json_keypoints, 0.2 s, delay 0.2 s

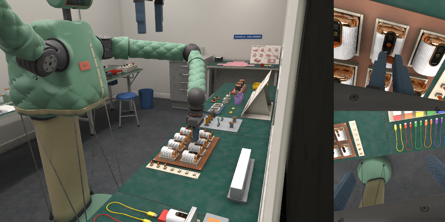R 676 -400 615, 0 0 -100, 0 -100 0, 110. L 707 15 91, 0 0 -100, -8 -100 0, 11. Camera 958 -1063 624, -33 89 -33, 94 34 -3
{"right": {"points": [675.9, -400.5, 735.4, 675.6, -335.3, 615.5, 675.7, -465.3, 615.3]}, "left": {"points": [707.5, 15.3, 211.1, 705.9, -0.5, 91.1, 708.4, 30.4, 91.1]}}

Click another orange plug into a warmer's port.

{"right": {"points": [675.9, -401.0, 735.3, 675.5, -335.7, 615.5, 675.7, -465.7, 615.1]}, "left": {"points": [709.0, 17.8, 208.7, 708.1, 7.8, 88.7, 709.6, 27.7, 88.7]}}
